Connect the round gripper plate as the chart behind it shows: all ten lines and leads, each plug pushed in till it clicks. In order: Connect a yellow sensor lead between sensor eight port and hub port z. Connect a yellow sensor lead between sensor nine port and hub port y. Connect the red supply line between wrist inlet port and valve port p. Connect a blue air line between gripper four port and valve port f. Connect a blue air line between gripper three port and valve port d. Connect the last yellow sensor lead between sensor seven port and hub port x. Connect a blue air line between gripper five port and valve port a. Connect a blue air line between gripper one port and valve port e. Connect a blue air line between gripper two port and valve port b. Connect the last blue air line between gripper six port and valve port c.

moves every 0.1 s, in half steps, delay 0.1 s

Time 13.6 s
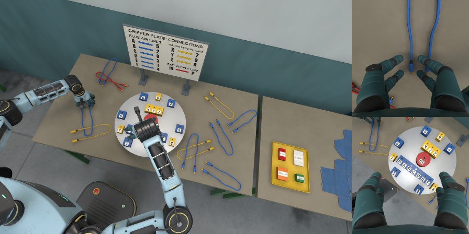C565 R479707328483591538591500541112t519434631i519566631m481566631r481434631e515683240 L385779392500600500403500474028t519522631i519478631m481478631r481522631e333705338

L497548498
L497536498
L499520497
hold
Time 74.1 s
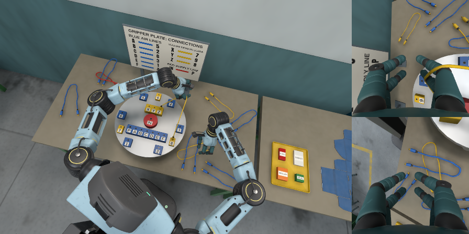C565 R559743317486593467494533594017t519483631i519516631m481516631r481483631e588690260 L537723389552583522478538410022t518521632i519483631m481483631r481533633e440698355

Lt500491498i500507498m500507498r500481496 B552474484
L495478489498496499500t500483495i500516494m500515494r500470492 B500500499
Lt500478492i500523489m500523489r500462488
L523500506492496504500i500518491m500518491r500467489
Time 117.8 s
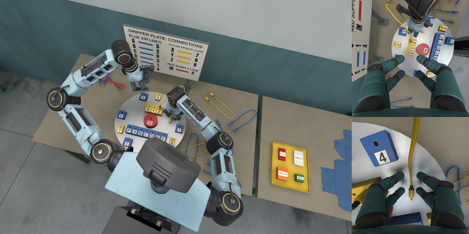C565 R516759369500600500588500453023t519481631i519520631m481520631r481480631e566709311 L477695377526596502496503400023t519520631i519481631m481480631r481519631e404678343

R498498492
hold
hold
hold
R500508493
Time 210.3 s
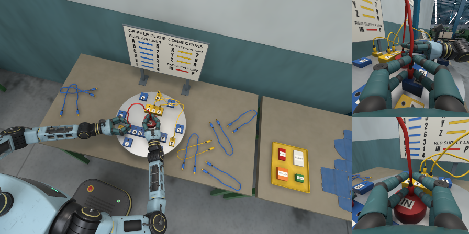C565 R485750360482501598598499518012t519486631i519514631m481516631r481486631e494730231 L455750348598501519519497402007t519515631i519492628m481485630r481515631e327737322

R497494493t500497500i500504500r500496500 L491498499i500484505m500496501
R499494480i500501500r500499500 L481496496i500483505m500499500r500501500
R502494465t500501500i500499500r500501500 L465496495t500499500i500483504m500501500
R507492447 L444492491i500484504
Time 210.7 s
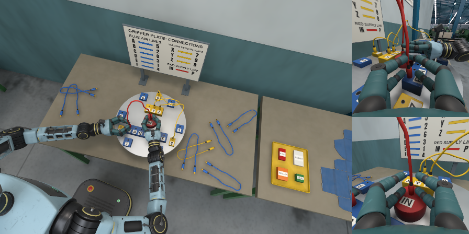C565 R485749357482501598598499518018t519483631i519517631m481517631r481482631e495729229 L453749348598501519519497402019t519517631i519482632m481482631r481517631e325737321

R511478427 L422478486i500494501
R514450408m500499500 L405452479i500505499
R515420411498504499500 L401428479497504505500i500508498
R508394435493512500500 L405414484493510517500i500507498
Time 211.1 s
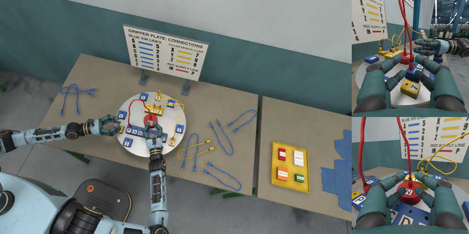C565 R488740341484502599599500516017t519483631i519517631m481517631r481483631e497721214 L436741345598504518518496402020t519516631i519480632m481483631r481517631e310738314

R503388463487518498500 L416418491490514525500t500501500
R501402484485518497500 L432434500489516527500
R501424491487516498500 L448452501490516525500
R501440496488514499500 L461464500493514522500i500501500
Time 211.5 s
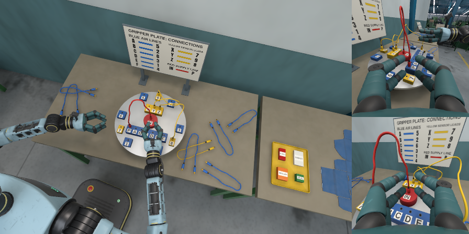C565 R489724338494512599600500506017t519483631i519517631m481516631r481483631e496718207 L424731345598520509510492401018t519517631i519482631m481483631r481517631e299731316

R502450497490514500500 L468470497494512520500
R501454498490512500500 L470474499493512517500
R501456498493512500500 L471474500493512517500
R500456500493512500500 L473476501493512517500
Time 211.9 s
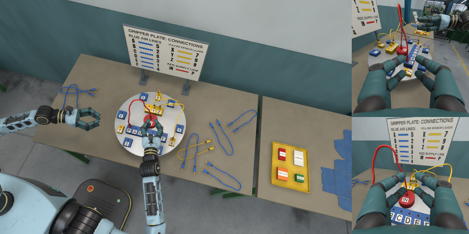C565 R489717338501517599600500499017t519483631i519517631m481516631r481483631e496720209 L420727345596530502505490401018t519517631i519483631m481483631r481517631e295724320

R500458500492512502500 L473478501495512518500
R500458500490512500500 L471478500495512518500
R500456500490510500500 L471476500496512519500
R499454502488510499500 L470474499496512519500
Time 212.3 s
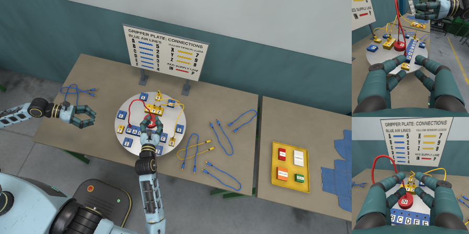C565 R490710338508522597600500492017t519483631i519517631m481516631r481483631e497720213 L415723345591540494500487401018t519517631i519483631m481483631r481517631e294719323

R499452504486506500500 L471470500496514519500
R497450508483502500500 L470466501496514519500
R497448512479496498500 L471460504496514519500
R496446517475490495500 L472452505496514519500
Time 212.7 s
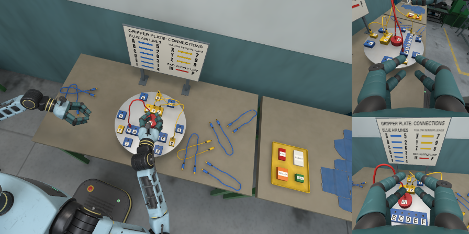C565 R490702340509532594600499490017t519483631i519517631m481516631r481483631e504711219 L410718345585550486494484401018t519517631i519483631m481483631r481517631e295714327

R495442521470480491500 L473442508495514518500
R492442526465468488500 L476430510497514515500
R484444530460454485500 L482422512499512512500
R475450536459444479500 L488418514500510507500
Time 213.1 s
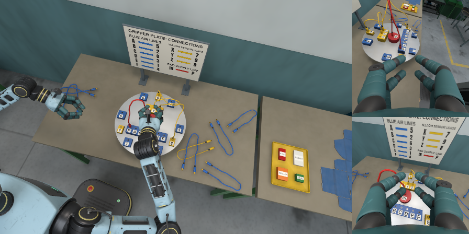C565 R489693345498551586599493507017t519483631i519517631m481516631r481483631e508704234 L405707347579558479487482403018t519517631i519483631m481483631r481517631e299708332

R470456537462438474500 L493418514499508504500
R465462537468436469500 L497420515
R466468532472436466500 L500424514501504498500
R467474531477436463500 L503426514501502496500
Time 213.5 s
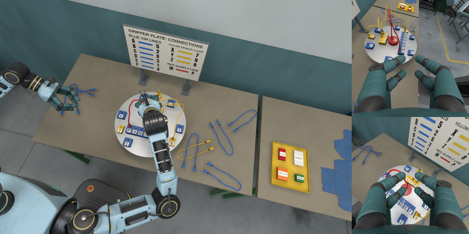C565 R483687351479571567587482546017t519483631i519517631m481516631r481483631e504698257 L405693350577560476484481403018t519517631i519483631m481483631r481517631e305703337

R470480530481438460500 L505428513502502494500
R471486529485438461500 L507430512503500492500
R472490527491440460500 L508432513501500491500
R471492524495440461500 L510432514501498491500
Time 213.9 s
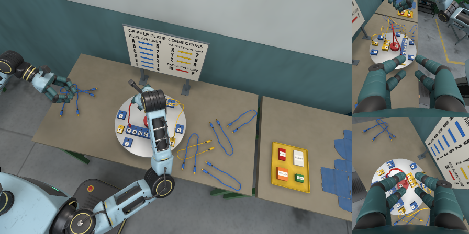C565 R478685356474583550557472577017t519483631i519517631m481516631r481483631e498689271 L406680353579557475482483403018t519517631i519483631m481483631r481517631e310698340

R473494522500442461500 L512434515501498488500
R473496522506442463500 L513434513502498489500
R477498520508446467500 L512440511502498489500
R480498515510452471500 L512446511502498489500
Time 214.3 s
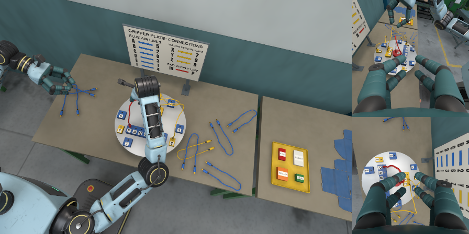C565 R474684361477588542519462590017t519483631i519517631m481516631r481483631e493684278 L408669356582552476482484403018t519517631i519483631m481483631r481517631e315693342

R485500512509464480500 L510460507501498491500
R492498504506480487500 L505478503
hold
R497498498501498498500
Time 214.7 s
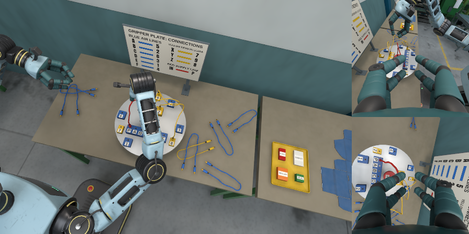C565 R472684362479588542501457590017t519483631i519517631m481516631r481483631e492683280 L410664357584549477482485403018t519517631i519483631m481483631r481517631e317691343

L499498497
hold
R499500497
hold
R502500497
R502500497 L499500494
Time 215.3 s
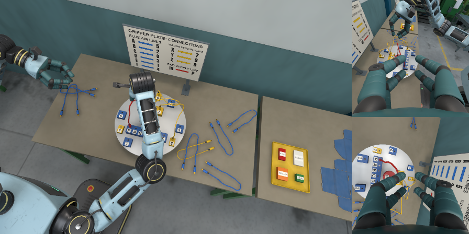C565 R472684362479588542500457590017t519483631i519517631m481516631r481483631e492683280 L410664358584549477482485403018t519517631i519483631m481483631r481517631e317691343

R501500496
L499500497
hold
hold
hold
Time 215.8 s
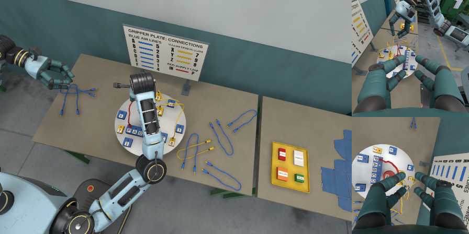C565 R472684362479588542500457590017t519483631i519517631m481516631r481483631e492683279 L410664357584549477482485403018t519517631i519483631m481483631r481517631e317691343

B501497500
B502491501
B504483502
B506476502
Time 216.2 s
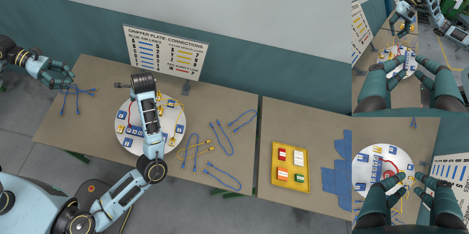C565 R475684362479588542500457590017t519483631i519517631m481516631r481483631e496683279 L412664357584549478483485403018t519517631i519483631m481483631r481517631e321691342

B507469503
B508463503
B510457504
B512452505
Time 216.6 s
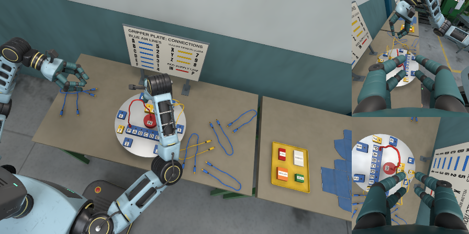C565 R490684361478588542499457590017t519483631i519517631m481516631r481483631e511683278 L428664355584549478484485402018t519517631i519483631m481483631r481517631e336691339

B513447505
B513442505
B514438505
B515436506
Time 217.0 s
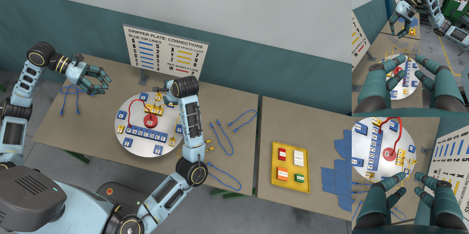C565 R514684359478588541498457590017t519483631i519517631m481516631r481483631e536683277 L452664353585549480485485402018t519517631i519483631m481483631r481517631e360691335

B516434506
B516433506
B516432506
B516432507
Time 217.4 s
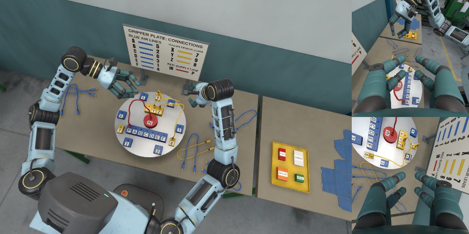C565 R542685358477588541496457590017t519483631i519517631m481516631r481483631e566683276 L480664350585549481487485402018t519517631i519483631m481483631r481517631e389691331

B516433507
B516435506
B515437505
B514440505
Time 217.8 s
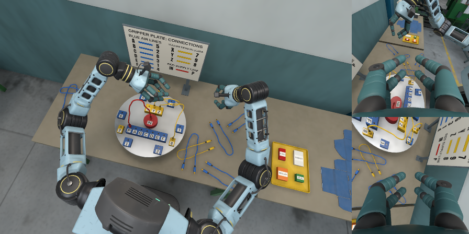C565 R570685357476588540494457590017t519483631i519517631m481516631r481483631e595683276 L508664348585549483489485402018t519517631i519483631m481483631r481517631e416691327

B513444505
B512449505
B511454505
B510460504
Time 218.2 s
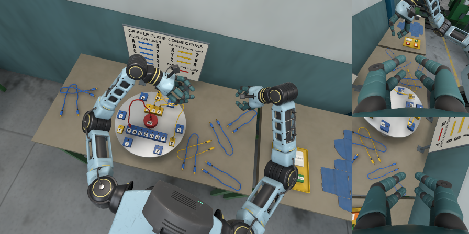C565 R594685356475588540493457590017t519483631i519517631m481516631r481483631e617683276 L532664346586549485491485402018t519517631i519483631m481483631r481517631e438691324

B508466503
B506472502
B505479502
R495498497 B503486501
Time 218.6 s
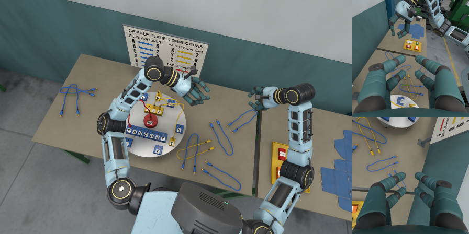C565 R604685356475588540492457590017t519483631i519517631m481516631r481483631e630683276 L542664346586549485491485401018t519517631i519483631m481483631r481517631e451691323

B501493501
hold
hold
hold
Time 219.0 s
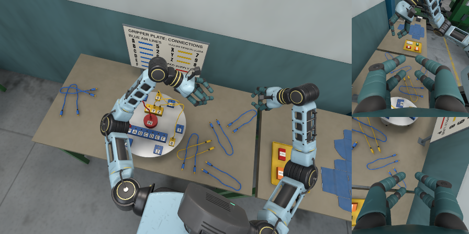C565 R605684356475588540492457590017t519483631i519517631m481516631r481483631e632683276 L543664346586549485491485401018t519517631i519483631m481483631r481517631e452691323

hold
hold
hold
hold
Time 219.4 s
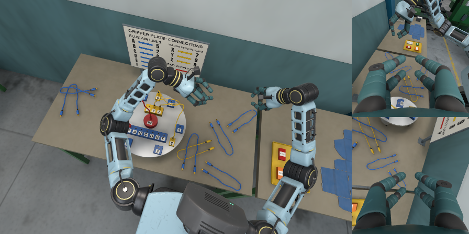C565 R605685356475588540492457590017t519483631i519517631m481516631r481483631e632683276 L543664346586549485491485401018t519517631i519483631m481483631r481517631e452691323

hold
R486520493496492492500t500497500i500503500m500503500r500497500 L496510492502504501500t500502500i500497500m500497500r500502500
R473546486490482483500 L495524487503506502500
R459572479486470474500m500503500 L493538478505510503500t500502500
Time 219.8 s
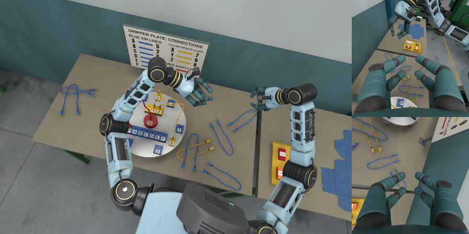C565 R603688356477590537486460591021t519481631i519518631m481518631r481481631e631684276 L543665345585550484490486401021t519518631i519481631m481481631r481518631e452692322

R450588471485460468500r500499500e498514503 L491546474504514505500
R447594461486450467500e501516498 L487550472504516505500
R449596453488442468500e503524495 L489552470505516506500
R454594447490434472500e504534493 L491552470505514506500
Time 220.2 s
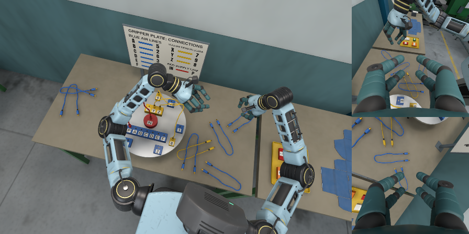C565 R594704350487596524455473585023t519480631i519520631m481520631r481480631e631688276 L541674341582553479482489402023t519519631i519480631m481480631r481519631e449697321

R457590442494430474500e512534486 L493550471505514506500
R464586439495428479500e514538483 L492548473505514506500
R466580436497426483500e516534480 L494546474505514506500
R472574435496424488500e516536477 L494544474505512506500
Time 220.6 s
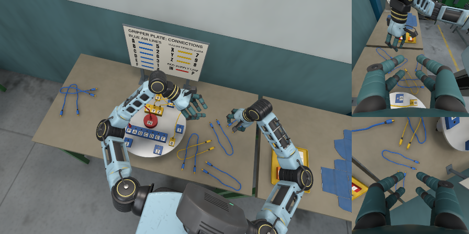C565 R587720340493598517420484558023t519480631i519520631m481520631r481480631e634694273 L540683336579556474474491404023t519519631i519480631m481480631r481519631e447701319

R473570433496422488500e518532474 L495544475505512506500
R477568431495420489500 L495542475504510508500
R478564432494420491500 L495540475503510507500
R482562434493420493500 L497540476503510507500
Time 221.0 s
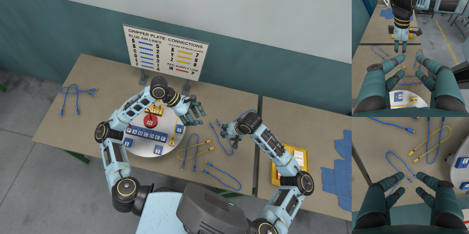C565 R583732328492599512401491514023t519480631i519520631m481520631r481480631e637700268 L539691332575560471469493405023t519519631i519480631m481480631r481519631e445704317

R485558434492420494500 L497540476505512506500
R483560435493418493500 L497542476505512506500
R483560435493418493500 L496544473505510506500
R481562436496420492500 L496548471506510509500
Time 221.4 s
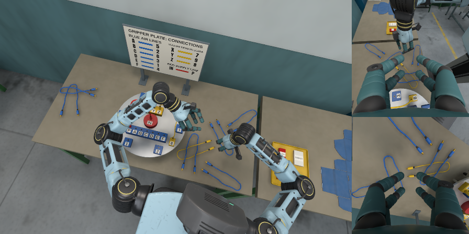C565 R580743317493600504407495465023t519480631i519520631m481520631r481480631e639704264 L538699328570563468463494407023t519519631i519480631m481480631r481519631e443707316

R481562439496420492500 L495554468506512509500
R480566440497422491500 L497564462507516512500
R479572445498424492500 L500578454510518514500
R483572454500440493500 L502598443514520519500
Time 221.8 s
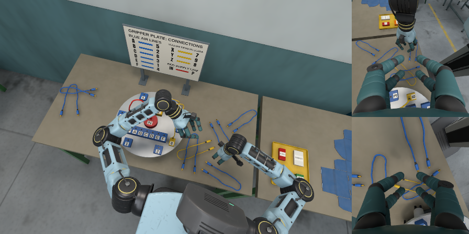C565 R577755306498600500433499426023t519480631i519520631m481520631r481480631e640708262 L538710322563569465455496411023t519519631i519480631m481480631r481519631e442710314

R488570468501458496500 L505614433516522523500
R494566481499476497500 L508624424517524528500
R497562491 L510624422519522530500
R499554497 L512612429517520528500
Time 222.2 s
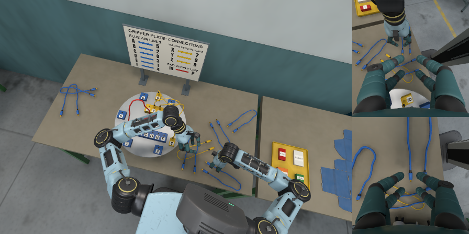C565 R575767302500600499449500414023t519480631i519520631m481520631r481480631e639712260 L539732309547581465444497417023t519519631i519480631m481480631r481519631e444715313

R499544497 L513594439515516525500
R499532497 L510568453512510518500
R499520497 L507544468508506513500
L502522482505504506500
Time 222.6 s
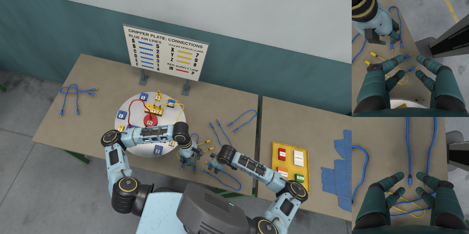C565 R575774302500600499449499414023t519480631i519520631m481520631r481480631e638714259 L540746301534589469438495421023t519519631i519480631m481480631r481519631e449719313

L500508493
L499500497502500501500
hold
hold
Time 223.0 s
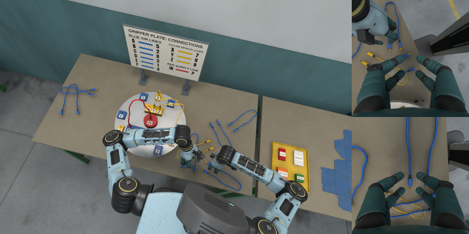C565 R575774302500600500449500414023t519480631i519520631m481520631r481480631e638714259 L540747300532590469438496422023t519519631i519480631m481480631r481519631e450719313

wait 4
R498498499
hold
hold
R500500500
hold
R500510500
R500528500
R500544500
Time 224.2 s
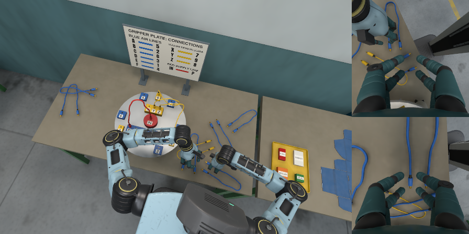C565 R575775303500600500449500414023t519480631i519520631m481520631r481480631e638715259 L540747300532590469438496422023t519519631i519480631m481480631r481519631e450719313

R500554500503500499500
R500552500
R498544499
R498528499
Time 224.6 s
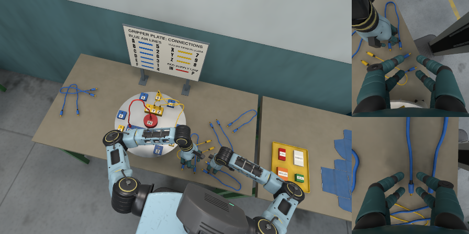C565 R575784303500600500449500414023t519480631i519520631m481520631r481480631e636718259 L540747300532590469438496422023t519519631i519480631m481480631r481519631e450719313

R499514497
hold
hold
Rt500505500i500496501m500496501r500505500
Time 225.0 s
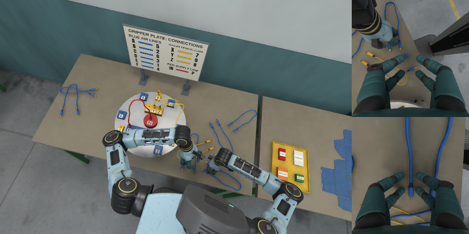C565 R575785303500600501449501414023t519480631i519519631m481519631r481480631e636718258 L540747300532590470438496422023t519519631i519480631m481480631r481519631e450719313

hold
hold
Rt500505500i500495500m500495500r500505500
Rt500505500i500495500m500495500r500505500
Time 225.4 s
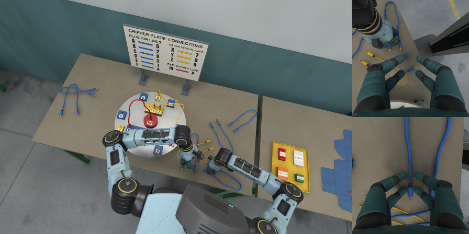C565 R575785303500600500449500414016t519484631i519517631m481517631r481484631e636718258 L540747300532590470438496422023t519519631i519480631m481480631r481519631e450719313

Rr500505500
Rt500505500i500495500m500495500r500505500
Rt500504500i500496500m500500501r500499500
Rt500505500i500496500m500499500r500499500
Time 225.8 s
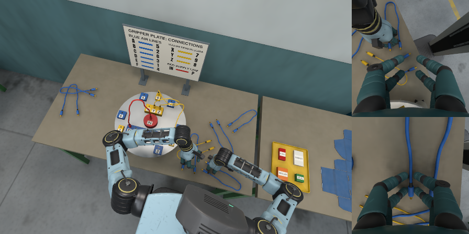C565 R575785303500600501449500414007t519490631i519513631m481515631r481488631e636718258 L540747300532590470438496422023t519519631i519480631m481480631r481519631e450719313

Rt500505500i500496500
Ri500496500
Rt500505500i500495500
Rt500505500
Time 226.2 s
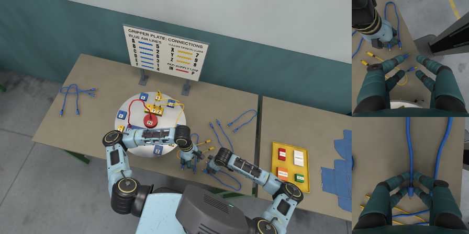C565 R575785303500600500449501414003t519493631i519512631m481515631r481487631e636718259 L540747300532590470438496422023t519519631i519480631m481480631r481519631e450719313

Rt500506500
Rt500505499i500496499
Rt500510495i500485494m500486495r500513495
Rt500518489i500472485m500474487r500526487
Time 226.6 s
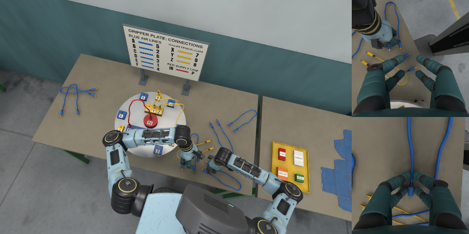C565 R575785303501600501449501414003t519494632i519513632m481515631r481487631e636718259 L540747300532590470438496422023t519519631i519480631m481480631r481519631e450719313

Rt500524484i500464477m500466479r500534479
hold
Rt500524485m500468480
Rr500531480
hold
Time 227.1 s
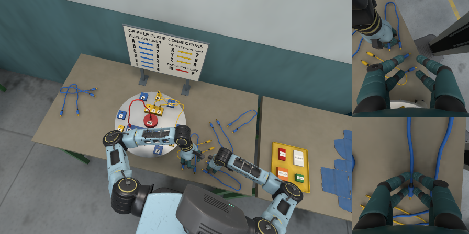C565 R575785303501600501449501414001t519494631i519511631m481512630r481490630e636718259 L540747300532590470438496422023t519519631i519480631m481480631r481519631e450719313

hold
R501502498496502502500 L504512473507500507500
R503488499492502504500 L510524446515500513500
R510470510478500514500 L533540423525496524500
R519452522464500524500 L557548423532492531500
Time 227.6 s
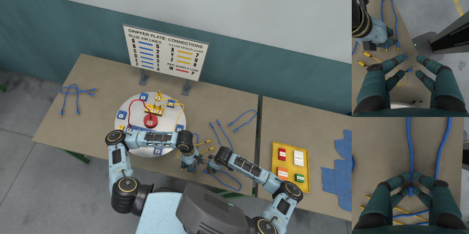C565 R576784304498600495449495414001t519494631i519511631m481512630r481490630e636717259 L542751293526594476439497421023t519519631i519480631m481480631r481519631e456720314

R524452536448500534500 L583548450531490533500
R528462544439500540500 L596544483527488528500
R527470545435500543500 L600546510520488523500
R524476543439500540500 L595554521515488520500
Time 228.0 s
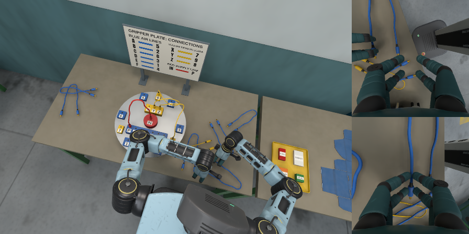C565 R580777310477589462454455423001t519494631i519511631m481512630r481490630e632716266 L558759288508599493444499417023t519520631i519480631m481480631r481519631e482721315

R516482530451500532500 L574566519512490515500e587494479
R511488520467500521500 L551572513510492510500
R504494508480500511500 L526562508
R501498503 L511544505
